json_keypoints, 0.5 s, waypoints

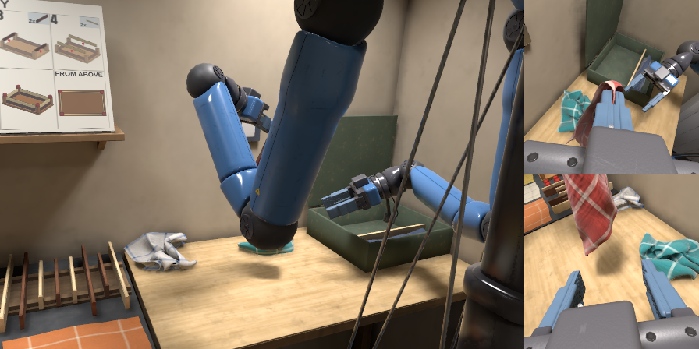R 455 -86 178, 39 81 -44, 90 -43 0, 70. L 497 83 385, 30 -83 -47, -94 -34 0, 2. Base. Camera -424 577 549, 85 -45 -26, -45 -89 5
{"right": {"points": [408.1, -183.8, 230.5, 413.8, -67.0, 178.0, 495.4, -105.9, 178.0]}, "left": {"points": [460.8, 182.8, 441.4, 486.9, 79.5, 385.1, 507.6, 87.1, 385.1]}, "base": [0.0, 0.0, 0.000]}

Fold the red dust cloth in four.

{"right": {"points": [408.4, -183.8, 230.4, 414.2, -67.0, 177.8, 495.7, -105.9, 177.8]}, "left": {"points": [460.8, 182.9, 441.3, 487.9, 79.9, 385.2, 506.7, 86.8, 385.1]}, "base": [0.0, 0.1, 0.000]}
